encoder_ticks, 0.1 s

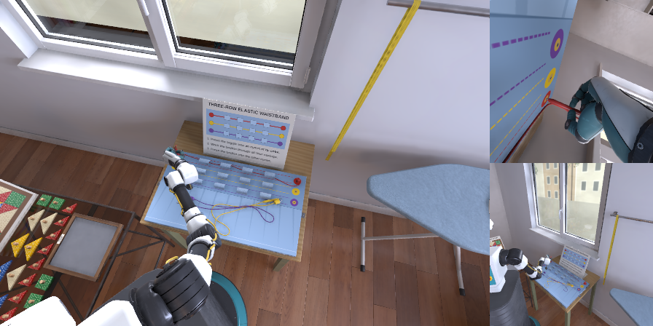R joints 21 17 67 34 -17 -99, 639 -410 53, 71 -60 -37, 63 78 -5, 0, tips 16 36 106, 19 55 108, 6 45 63, -10 43 56, -22 42 51. Torso joints 359. Base. Camera -93 -279 1118, 39 -29 -88, -61 -79 -1
2281,2238,2815,2439,1858,927,0,16,36,106,19,55,108,6,45,63,-10,43,56,-22,42,51,359,0,0,2048

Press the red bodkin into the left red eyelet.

2281,2238,2802,2455,1861,910,0,21,56,94,23,36,94,6,46,63,-11,43,56,-22,42,51,359,0,0,2048
